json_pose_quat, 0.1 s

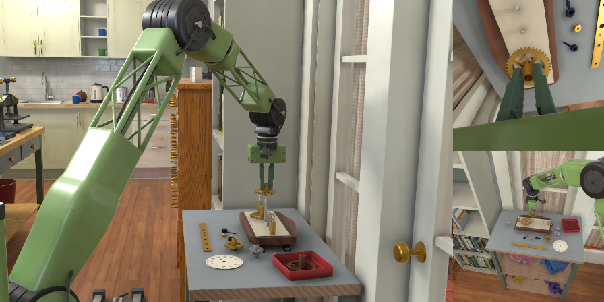R 864 92 147, 0 0 -100, -76 64 0, 16. Base. Camera -353 -889 526, 72 68 -16, 69 -72 1
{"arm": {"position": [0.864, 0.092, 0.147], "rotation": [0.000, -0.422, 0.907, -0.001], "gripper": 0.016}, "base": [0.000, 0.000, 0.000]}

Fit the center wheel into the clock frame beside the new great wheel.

{"arm": {"position": [0.864, 0.092, 0.145], "gripper": 0.009}}
